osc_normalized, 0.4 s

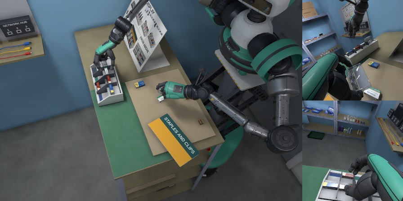R 666 -150 1032, 7 41 -91, 96 -26 -5, 35, tips 15 22 124, 24 72 126, 6 72 125, -10 41 65, -21 38 59. L 430 40 990, 14 -47 -87, -85 40 -35, 42, tips 15 -8 124, 16 -86 126, 6 -45 63, -10 -42 56, -22 -41 51. Base. Camera 756 675 1926, -21 -53 -82, -94 34 3

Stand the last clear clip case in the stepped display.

[-0.346, 0.001, 0.197, 0.509, 0.138, -0.323, 0.27, 0.000, 0.000, 0.000, 0.000, 0.000, 0.000, 0.000, 0.000, 0.000, 0.000, -0.007, 0.003, -0.001, 0.006, 0.003, 0.381, -0.424, 0.232, -0.462, -0.311, 0.375, 0.44, 0.000, 0.000, 0.000, 0.000, 0.000, 0.000, 0.000, 0.000, 0.000, 0.000, 0.000, 0.000, 0.000, 0.000, 0.000, 0.000, 0.000, 0.000]
